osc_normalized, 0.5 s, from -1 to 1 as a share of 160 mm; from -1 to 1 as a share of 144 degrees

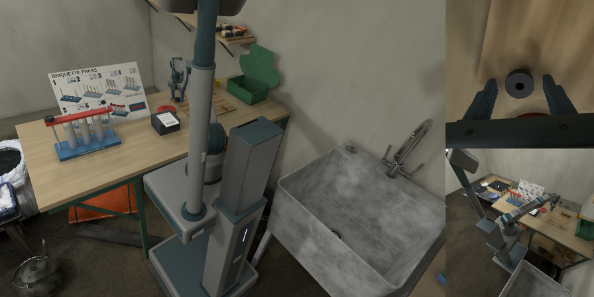R 725 -281 31, 0 0 -100, -94 -35 0, 57. Base. Camera -500 478 866, 54 -54 -65, -63 -77 11

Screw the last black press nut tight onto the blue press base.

[0.000, 0.000, -0.035, 0.000, 0.000, 0.000, -0.04, 0.000, 0.000, 0.000]
